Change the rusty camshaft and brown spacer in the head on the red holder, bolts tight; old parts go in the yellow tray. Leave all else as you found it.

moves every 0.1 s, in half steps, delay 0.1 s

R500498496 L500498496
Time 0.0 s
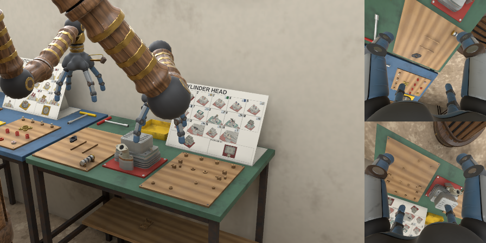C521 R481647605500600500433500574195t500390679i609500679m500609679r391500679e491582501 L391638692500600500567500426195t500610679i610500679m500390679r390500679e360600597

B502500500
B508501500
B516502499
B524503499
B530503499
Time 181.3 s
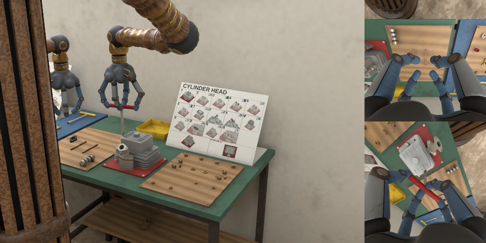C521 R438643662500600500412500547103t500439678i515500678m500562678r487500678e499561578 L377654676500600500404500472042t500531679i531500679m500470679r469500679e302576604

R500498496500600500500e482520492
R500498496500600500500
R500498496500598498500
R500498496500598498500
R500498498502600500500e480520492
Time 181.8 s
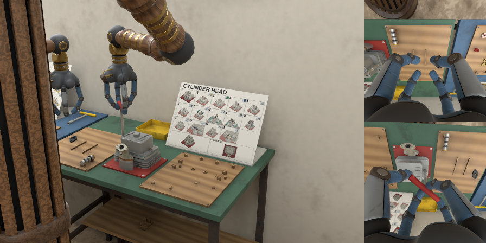C521 R438643662500600499487501599103t500439678i515500678m500562678r487500678e494568574 L377654677500600500404500472042t500531679i531500679m500470679r469500679e302576604

R500498498502600500500
R500496498500598500500
R500498494500598500500
R500498496500600498500e476518492
R500498496500598498500
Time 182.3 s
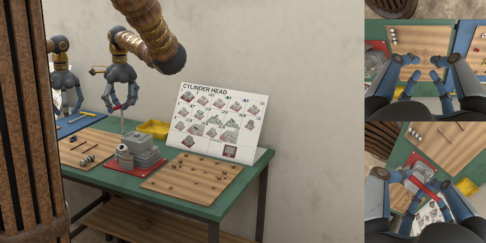C521 R439643662499600499574501567103t500439678i515500678m500562678r487500678e488574570 L377654677500600500404500472042t500531679i531500679m500470679r469500679e302576604

R500498496500598498500
R500498496502600498500e476514492
R500498496502600498500
R502496496502598500500
R500500494500578500500
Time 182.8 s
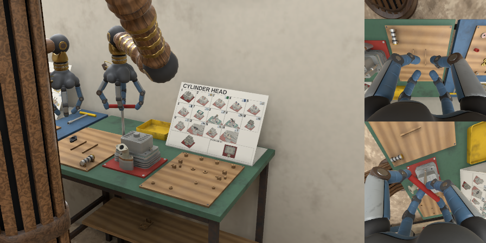C521 R439643663500600500597500477103t500439678i515500678m500562678r487500678e482580567 L377654677500600500404500472042t500531679i531500679m500470679r469500679e302576604

R500502498500540498500
R498504498
R500506498
R500506496502498500500
hold
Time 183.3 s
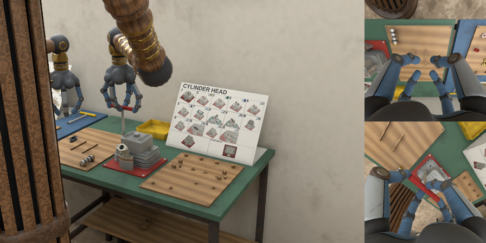C521 R439645663500600499587499452103t500439678i515500678m500561678r487500678e479581566 L377654677500600500404500472042t500531679i531500679m500470679r469500679e302576604

R500498496
hold
hold
R500498498500458500500e514486512
R500498498500414500500t501529492m500459486
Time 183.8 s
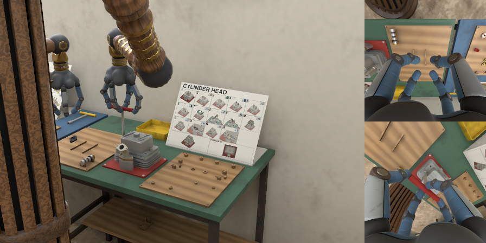C521 R438645662500600500593500464103t500439678i515500678m500561678r487500678e481580567 L377654677500600500404500472042t500531679i531500679m500470679r469500679e302576604

R500496496500400500500
R500496496500398500500e524476518
R500496498500398502500
R502496498500400502500
R500496496500400500500e520472520
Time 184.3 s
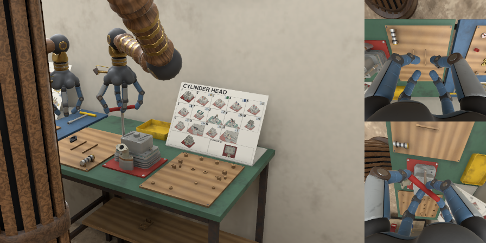C521 R438645663500600500582500557103t500439678i515500678m500561678r487500678e488575570 L377654677500600500404500472042t500531679i531500679m500470679r469500679e302576604

R500496496500400500500
R500496498500400500500
R500496498500398500500
R500496496500398500500e516470522
R500496496500400500500
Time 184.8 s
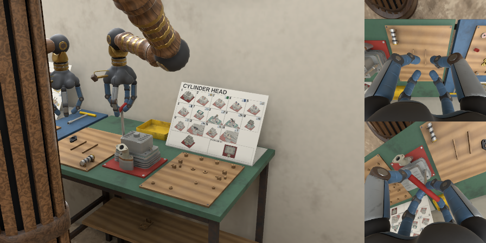C521 R438645662501600500498500600103t500439678i515500678m500561678r487500678e494568574 L377654677500600500404500472042t500531679i531500679m500470679r469500679e302576604

R500496498500400502500
R498496496498400502500e512468520
R500496496500400500500
R500496498500402500500
R500496496500404500500e508472518
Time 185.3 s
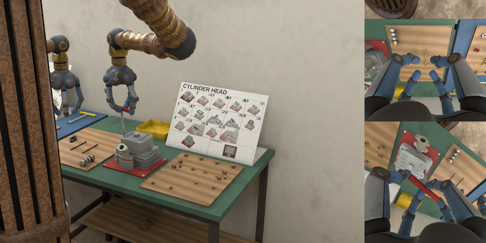C521 R438645662500600500417501555103t500439678i515500678m500561678r487500678e498561578 L377654677500600500404500472042t500531679i531500679m500470679r469500679e302576604

R500496496500404502500
R500496496500404502500
R500496496500404500500e504470516
R500496496500404500500
R500496498500404502500e504468518
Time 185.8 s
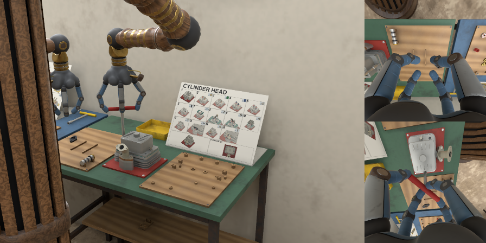C521 R439645662501600500406500466103t500439678i515500678m500561678r487500678e501554581 L377653677500600500404500472042t500531679i531500679m500470679r469500679e302575604

R500496496500404502500e506464520
R500496496500404500500
R500496496500404500500e498474516
R500496496500406502500
R500496496500406502500e496462522
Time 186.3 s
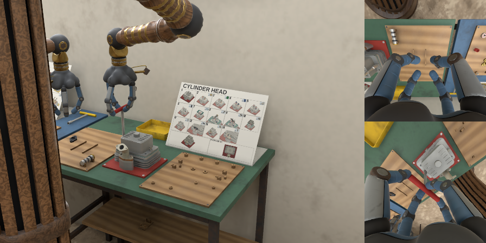C521 R438645662500600500471500404103t500439678i515500678m500561678r487500678e503546585 L377654677500600500404500472042t500531679i531500679m500470679r469500679e302576604

R502496498500416500500e494454524
R502494498500456500500
R500492496500498502500
R500488496500510500500
R500486496500512500500t501529492i463500472m501459486r534500474
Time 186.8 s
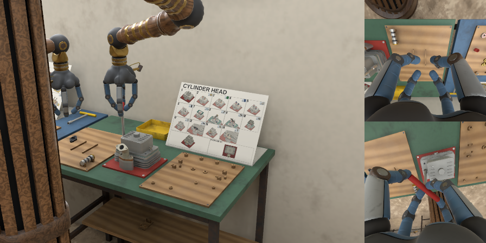C521 R439644662500600500505500400103t500439678i515500678m500561678r487500678e504540587 L377654677500600500404500472042t500531679i531500679m500470679r469500679e302576604

R498488498500542500500e494542482
R500492498500578500500e486580468
R500498494500594500500e484566472
R502498494500596500500
R500500496500596498500
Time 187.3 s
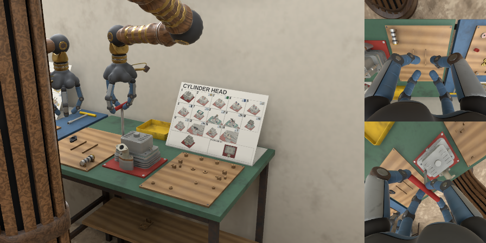C521 R439642662499600500441500420103t500439678i515500678m500561678r487500678e503553581 L377653677500600500404500472042t500531679i531500679m500470679r469500679e302576604

R498500496500594498500
R498498496500594500500e486520494
R500498496500598500500
R500498498500598498500
R498498496500598498500
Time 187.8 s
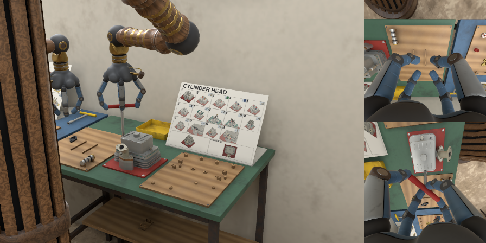C521 R439643662500600500400500500103t500439678i515500678m500561678r487500678e499560578 L377654677500600500404500472042t500531679i531500679m500470679r469500679e302576604

R498498496500600500500e482522492
R500498496500600500500
R500498496500598500500
R500498496500598498500
R500498498500598498500e480518492
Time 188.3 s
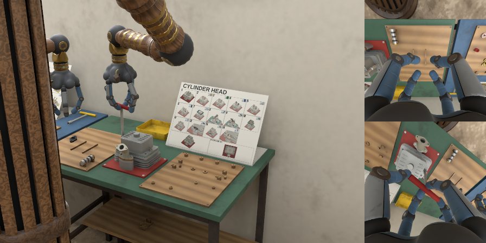C521 R438643662500600499443500582103t500439678i515500678m500561678r487500678e494568574 L377654677500600500404500472042t500531679i531500679m500470679r469500679e302576604

R500498498502592498500e488508498
R500498498502586500500
R500496496502586500500e482514494
R500498494500592500500
R500498498500598500500
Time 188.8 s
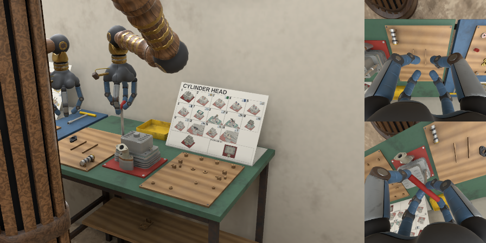C521 R438643663500600500527500596103t500439678i515500678m500561678r487500678e490572571 L377654677500600500404500472042t500531679i531500679m500470679r469500679e302576604

R500500496500600500500e474518494
R500498496502598498500
R502496498502598498500
R500496496500600500500e474514494
R500498496500600500500
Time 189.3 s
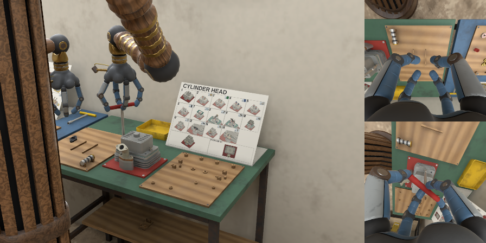C521 R439643663500600500595501532103t500439678i515500678m500561678r487500678e484578568 L377654677500600500404500472042t500531679i531500679m500470679r469500679e302576604

R500498496500598498500
R500498496500598498500
R500498496502592498500e478510494
R500502494502556498500
R500502496502518500500
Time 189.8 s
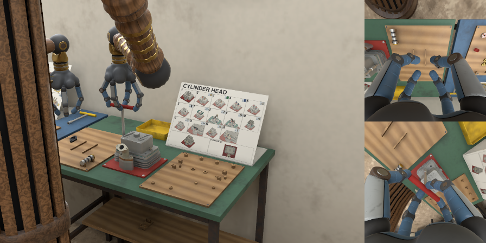C521 R439643662500600500588500453103t500439678i515500678m500561678r487500678e478582566 L377654677500600500404500472042t500531679i531500679m500470679r469500679e302576604

R500506496
R500508498
hold
hold
R500498496500500500500
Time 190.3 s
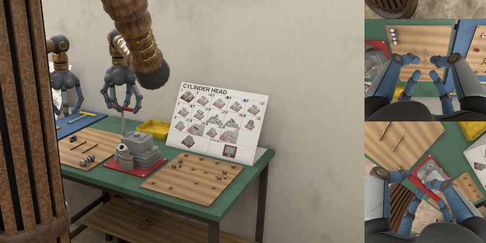C521 R439645662500600500588500452103t500439678i515500678m500561678r487500678e477583565 L377654677500600500404500472042t500531679i531500679m500470679r469500679e302576604

R500498496
R500496496500494500500
R500496496500458500500
R500498498500418500500
R500498498500400500500e524478518
R500496498500398500500
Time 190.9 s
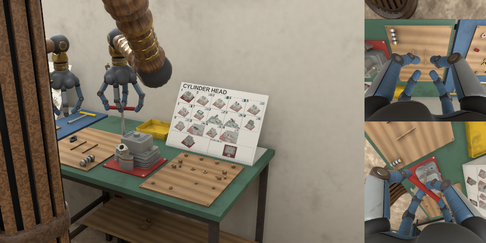C521 R438645663500600500600500502103t500439678i515500678m500561678r487500678e481580567 L377654677500600500404500472042t500531679i531500679m500470679r469500679e302576604

R500496496500400502500
R500496498500400502500e524476518
R500498498500400500500
R500496496500400500500
R500496496500400502500e522474518
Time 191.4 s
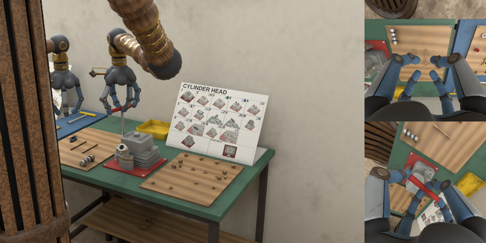C521 R438645662500600500554500584103t500439678i515500678m500561678r487500678e488575570 L377654677500600500404500472042t500531679i531500679m500470679r469500679e302576604

R500496498500398500500
R500496496500398500500
R498496496500400502500e518472520
R500496496500400502500
R500496498500400500500t501529492i463500471m500459486r533499475
